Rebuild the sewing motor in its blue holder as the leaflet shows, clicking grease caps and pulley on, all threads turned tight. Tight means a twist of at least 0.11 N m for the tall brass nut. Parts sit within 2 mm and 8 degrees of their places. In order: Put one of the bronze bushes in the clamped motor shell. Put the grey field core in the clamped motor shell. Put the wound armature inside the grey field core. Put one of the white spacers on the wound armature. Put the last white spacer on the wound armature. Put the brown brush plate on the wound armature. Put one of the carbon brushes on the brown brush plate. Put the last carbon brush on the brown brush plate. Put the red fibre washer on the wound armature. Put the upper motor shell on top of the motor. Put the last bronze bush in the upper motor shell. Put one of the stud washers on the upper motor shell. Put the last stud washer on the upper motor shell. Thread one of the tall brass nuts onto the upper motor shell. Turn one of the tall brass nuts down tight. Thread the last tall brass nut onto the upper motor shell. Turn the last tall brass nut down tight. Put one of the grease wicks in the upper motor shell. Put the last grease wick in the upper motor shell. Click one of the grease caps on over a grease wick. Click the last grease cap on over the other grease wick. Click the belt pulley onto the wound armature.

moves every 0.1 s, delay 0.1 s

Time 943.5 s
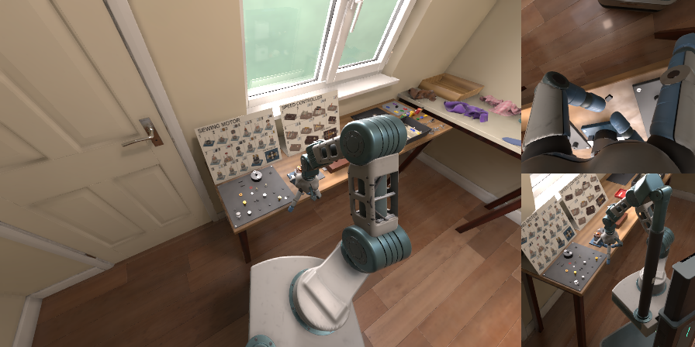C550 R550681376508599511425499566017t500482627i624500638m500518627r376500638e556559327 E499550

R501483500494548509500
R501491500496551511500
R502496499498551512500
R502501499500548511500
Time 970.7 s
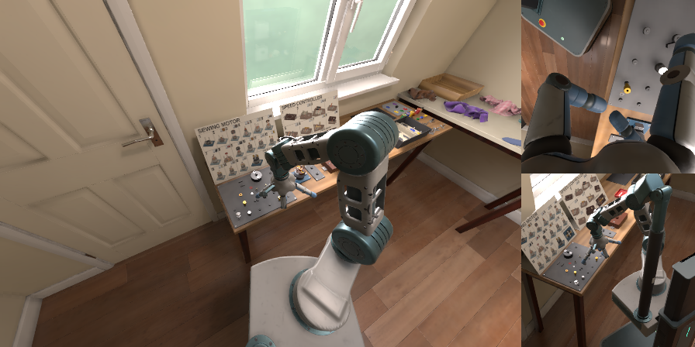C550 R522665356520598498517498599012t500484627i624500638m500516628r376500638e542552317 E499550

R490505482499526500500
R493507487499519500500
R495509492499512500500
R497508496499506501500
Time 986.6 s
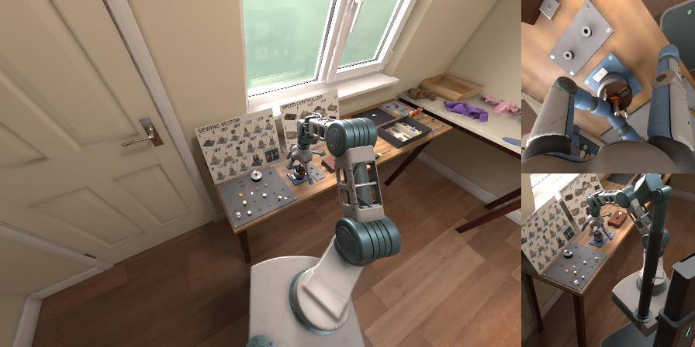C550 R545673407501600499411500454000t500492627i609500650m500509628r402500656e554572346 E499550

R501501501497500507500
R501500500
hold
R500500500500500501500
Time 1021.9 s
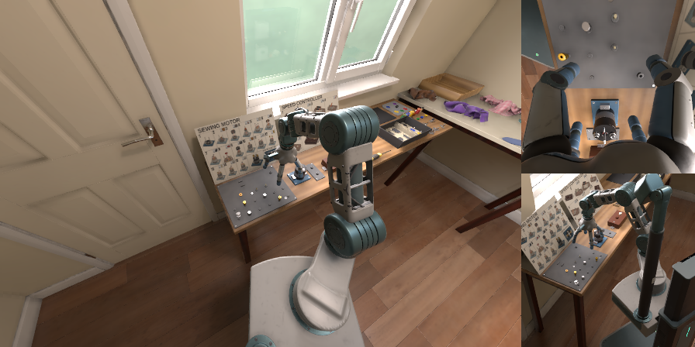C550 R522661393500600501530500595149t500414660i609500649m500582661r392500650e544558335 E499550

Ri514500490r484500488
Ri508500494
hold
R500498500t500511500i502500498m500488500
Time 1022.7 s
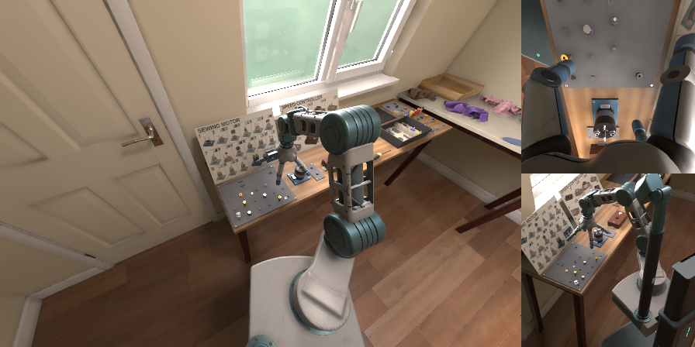C550 R521658393500600501530499595142t500419658i624500638m500581658r376500638e544558334 E499550

R482492493t500512500m500488500
R477495491t500512500m500488500
R474497489t500511500m500488500
R473499489t500512500m500488500
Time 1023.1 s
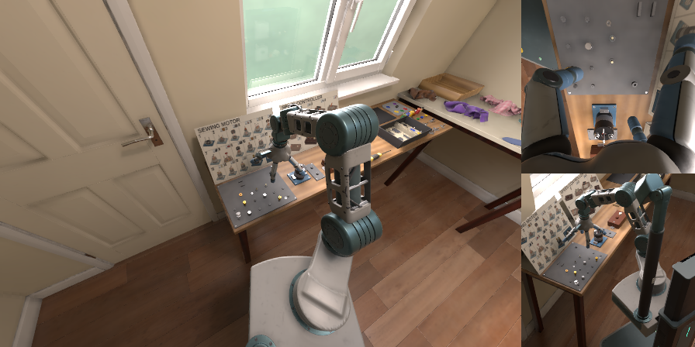C550 R513654389500600501530499595112t500435658i624500638m500567657r376500638e541556332 E499550

R472500489t500512500m500488500
R472501489t500512500m500488500
R472501489t500512495m500488500
R472502489t500512485m500488492
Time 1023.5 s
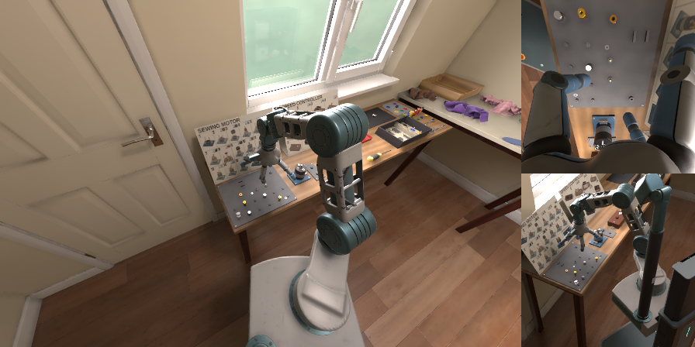C550 R501655385500600501530499595083t500450657i624500638m500552658r376500638e535555330 E499550

R472504488t500512477m500488482
R473505488t500512476m500487471
R474506489t500511484m500488477
R474508490t500510493m500489486
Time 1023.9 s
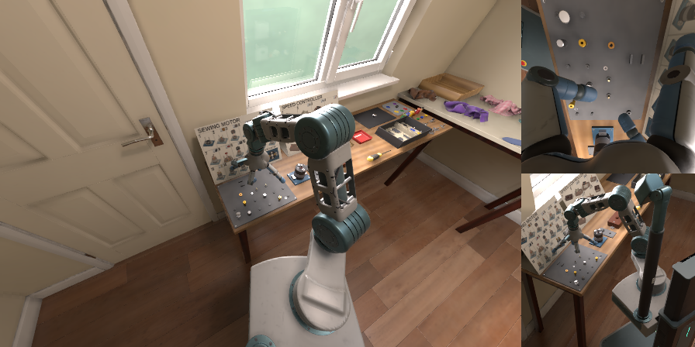C550 R489656380500600501530499595049t500467631i624500638m500536636r376500638e529556330 E499550

R473510490t500511498m500490495
R475511490t500505500m500492499
R478513490t500505500
R481515492m500495500
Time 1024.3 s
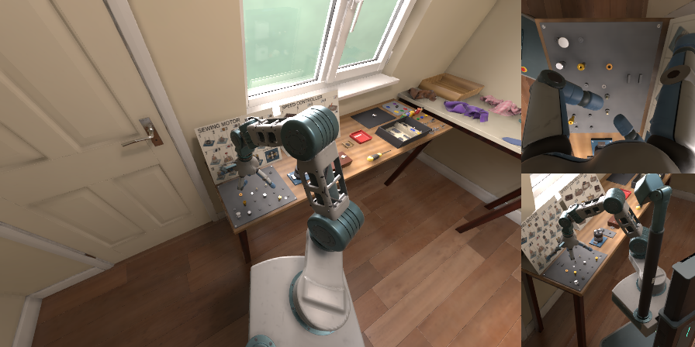C550 R477662375500600501530500595026t500478627i624500638m500524628r376500638e520558331 E499550

R484515494t500501499m500498498
R487516495t500504497i498500502m500493495r504500503e489509505
R491516496t500501500i500500499m500498499r500500501e493509504
R495515497t500503498i498500502m500495497r503500503
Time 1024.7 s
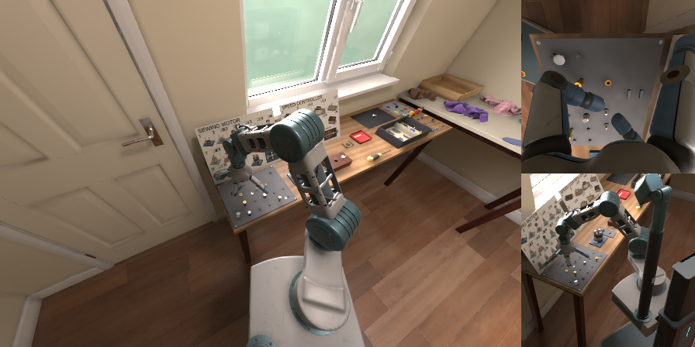C550 R472668373500600500530500595018t500482626i623500639m500519625r378500640e515561332 E499550

R496513498t500499502i501500499m500501503r498500498
R497511499
R498509500t500498502
R499508500
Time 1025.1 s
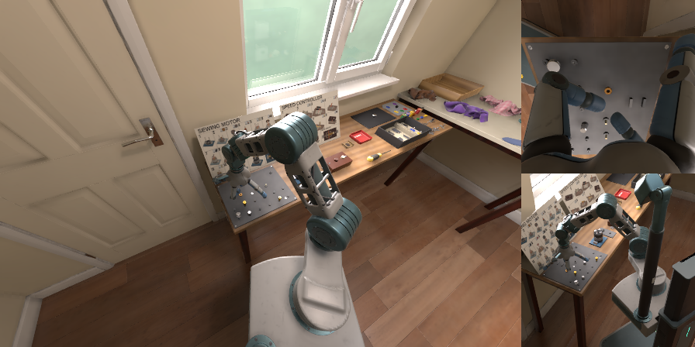C550 R470673372500600501530500595018t500481627i623500639m500519627r377500639e513563334 E499550

R500507500
R500504500
hold
hold
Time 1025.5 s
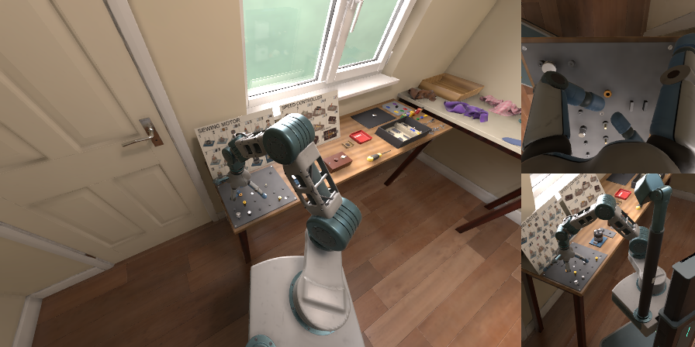C550 R470676372500600501530500595020t500480628i624500638m500519628r376500638e512565334 E499550

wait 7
R500510500499500500500
R500519500
R499524500
R499522499
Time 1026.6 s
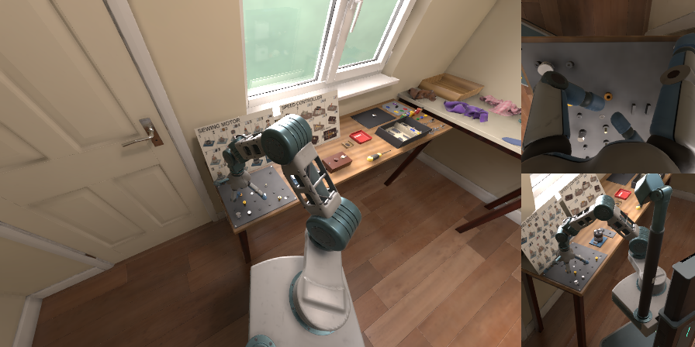C550 R470681372500600500530500595020t500480628i624500638m500519628r376500638e509568337 E499550

R500516500
R501511500
Ri501500499r499500499
Ri501500499r499500500
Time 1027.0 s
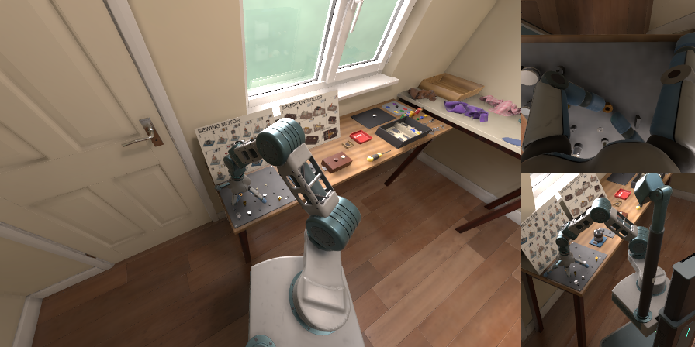C550 R470687372500600500530500595020t500480628i625500637m500519628r375500637e507570338 E499550

Rr502500502
Ri499500501r502500502
Rt500505500i497500503m500495500r504500504
R500502500r503500503
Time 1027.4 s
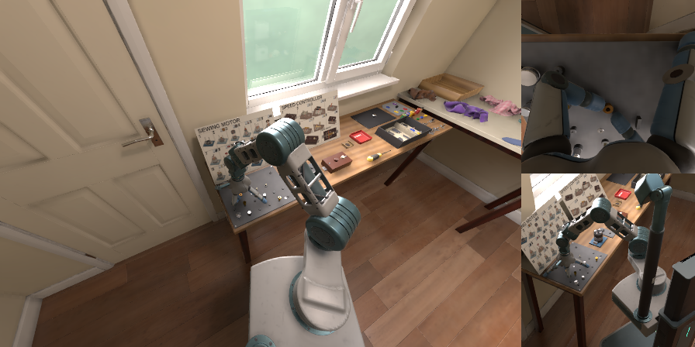C550 R470687372500600500530500595018t500482628i627500635m500518628r373500635e507570338 E499550

Rt500505500m500495500
Rt500505500m500495500
Rt500505500m500495500
Rt500500499m500499499
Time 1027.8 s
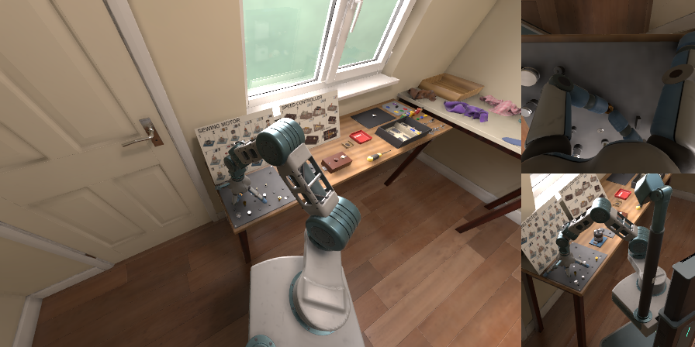C550 R470687372499600500530500595007t500487628i626500636m500514628r373500635e507570338 E499550

Rt500501497i496500504m500497496r506500506
Ri493500507
R501501500t500502499m500497498
R501494500r507500507
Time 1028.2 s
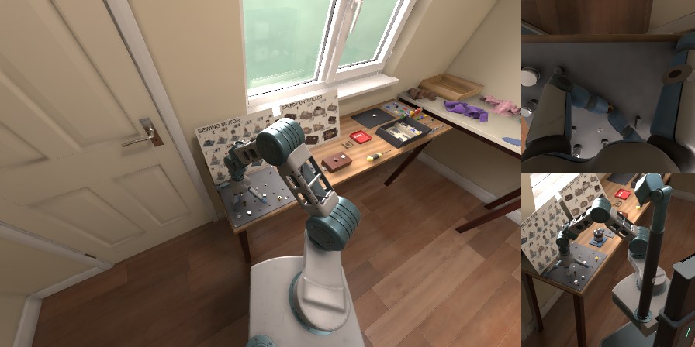C550 R469687372499600500530500595007t500487627i625500637m500513627r374500636e507570338 E499550

R501486500i493500507m500497498r507500507
R501483499i492500506r507500506
R500485500t500502498i492500506m500496497r508500506
R500492500i493500505r507500505
